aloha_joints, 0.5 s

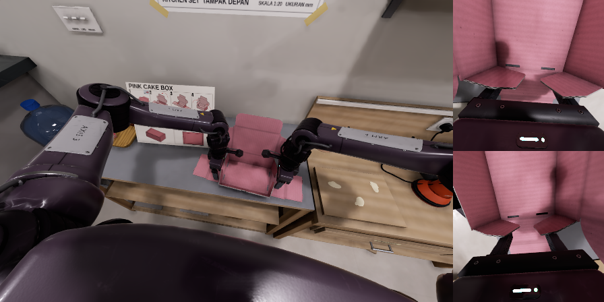R joints 88 35 -111 99 -68 -5 67, 453 -139 51, 1 2 -100, 100 -6 1, 69. L joints 85 28 -113 91 -64 -5 59, 468 127 15, 0 0 -100, -100 5 0, 99. Torso joints 754. Base. Head 13 54. Camera 125 15 655, 57 13 -81, 22 -98 0
[1.487, 0.494, -1.981, 1.580, -1.124, -0.081, 1.036, 0.90, 1.538, 0.603, -1.930, 1.730, -1.184, -0.087, 1.175, 0.63, 0.754, 0.000, 0.000, 0.000, 0.220, 0.949]

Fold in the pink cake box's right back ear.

[1.474, 0.489, -1.988, 1.566, -1.111, -0.083, 1.029, 0.91, 1.514, 0.439, -1.928, 1.643, -1.188, -0.094, 1.251, 0.87, 0.754, 0.000, 0.000, -0.001, 0.219, 0.949]
